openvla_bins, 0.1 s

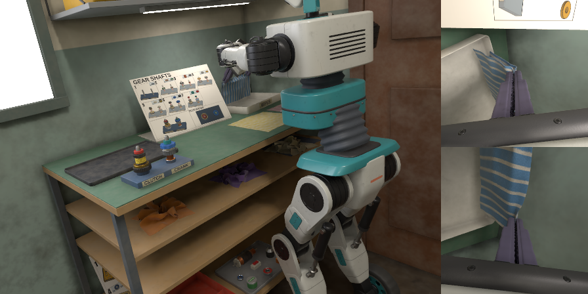R 155 -413 1991, -39 49 78, -61 -77 18, 2. L 28 -347 1850, -26 40 88, -60 -78 19, 3. Base. Camera 429, -14 -94 -31

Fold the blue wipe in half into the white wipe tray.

126 133 132 129 127 130 0 126 133 132 130 127 130 10 128 128 128
